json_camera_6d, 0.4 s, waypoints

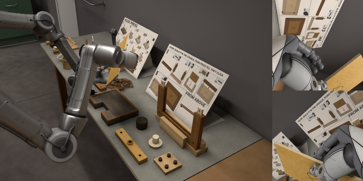R -58 -151 1105, -33 -19 92, 90 21 37, 0, tips 17 40 134, 24 57 135, 7 55 135, -11 53 131. L -126 -109 1242, 45 -31 -84, -89 -26 -38, 24, tips 15 -30 134, 25 -71 135, 7 -71 135, -12 -72 132. Base. Camera 791, 0 -85 -53
{"right": {"position": [-0.058, -0.151, 1.105], "rotation": [0.267, -0.958, -0.101, 0.904, 0.212, 0.371], "gripper": 0.000, "thumb": [0.017, 0.040, 0.134], "index": [0.024, 0.057, 0.135], "middle": [0.007, 0.055, 0.135], "ring": [-0.011, 0.053, 0.131]}, "left": {"position": [-0.126, -0.109, 1.242], "rotation": [0.102, -0.912, 0.398, -0.888, -0.264, -0.377], "gripper": 0.024, "thumb": [0.015, -0.030, 0.134], "index": [0.025, -0.071, 0.135], "middle": [0.007, -0.071, 0.135], "ring": [-0.012, -0.072, 0.132]}, "base": [0.000, 0.000, 0.000]}

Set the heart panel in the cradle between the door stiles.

{"right": {"position": [-0.057, -0.151, 1.105], "rotation": [0.267, -0.958, -0.102, 0.904, 0.212, 0.371], "gripper": 0.000, "thumb": [0.020, 0.078, 0.114], "index": [0.021, 0.036, 0.124], "middle": [0.006, 0.046, 0.130], "ring": [-0.011, 0.046, 0.129]}, "left": {"position": [-0.132, -0.103, 1.252], "rotation": [0.105, -0.911, 0.400, -0.884, -0.270, -0.381], "gripper": 0.025, "thumb": [0.015, -0.030, 0.135], "index": [0.025, -0.071, 0.135], "middle": [0.006, -0.071, 0.135], "ring": [-0.012, -0.072, 0.131]}, "base": [-0.001, -0.001, 0.000]}
